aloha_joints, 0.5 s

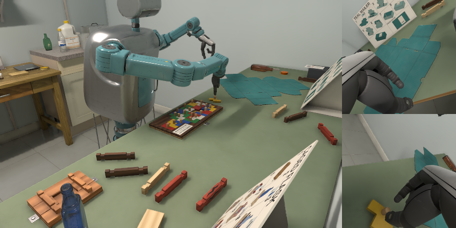R joints 90 -11 -85 61 93 -57 -30, 474 203 834, 0 0 -100, -10 99 0, 12, tips 15 28 125, 15 66 126, 7 44 74. L joints 143 111 -103 133 82 -83 22, 380 440 974, 0 0 -100, -100 0 0, 12, tips 15 -27 125, 15 -66 126, 6 -44 74. Torso joints 201. Base. Camera 657 -1071 1310, -30 85 -43, 95 32 -3
[2.490, 1.945, -1.800, 2.317, 1.431, -1.445, 0.384, 0.13, 0.015, -0.027, 0.125, 0.015, -0.066, 0.126, 0.006, -0.044, 0.074, 1.576, -0.196, -1.488, 1.057, 1.625, -0.995, -0.522, 0.13, 0.015, 0.028, 0.125, 0.015, 0.066, 0.126, 0.007, 0.044, 0.074, 0.201, 0.000, 0.000, 0.000]

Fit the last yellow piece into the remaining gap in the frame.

[2.490, 1.945, -1.801, 2.317, 1.431, -1.445, 0.384, 0.13, 0.015, -0.027, 0.125, 0.015, -0.066, 0.125, 0.007, -0.044, 0.075, 1.566, -0.192, -1.491, 1.057, 1.620, -0.990, -0.527, 0.11, 0.015, 0.031, 0.125, 0.015, 0.062, 0.126, 0.006, 0.044, 0.074, 0.201, 0.000, 0.000, 0.000]
